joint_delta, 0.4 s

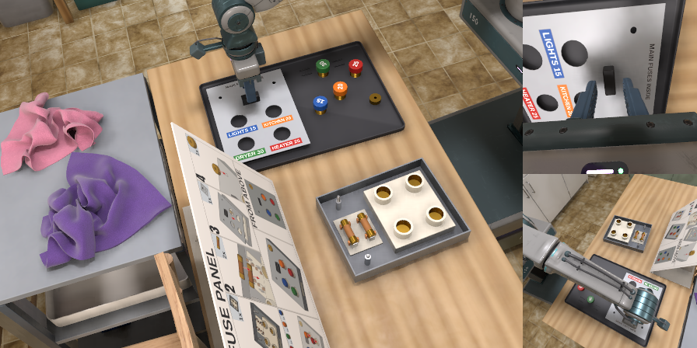R joints 7 59 3 56 -3 65 1, 735 -63 56, 0 0 -100, -8 -100 0, 34. Torso joints 479. Camera 906 787 999, -11 -55 -83, -93 34 -11

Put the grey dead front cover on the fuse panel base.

R500517499506500476500500
